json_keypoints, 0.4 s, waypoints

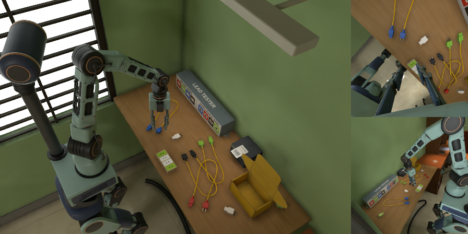R 396 36 179, -9 -12 -99, 89 -46 -3, 44. Base. Camera -63 -806 1378, 35 54 -76, 85 -53 1
{"arm": {"points": [407.1, 50.0, 297.2, 367.4, 50.4, 179.4, 424.3, 20.6, 177.7]}, "base": [0.0, 0.0, 0.000]}

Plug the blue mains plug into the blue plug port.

{"arm": {"points": [445.0, 115.2, 234.4, 416.6, 134.9, 115.1, 451.6, 80.8, 115.2]}}
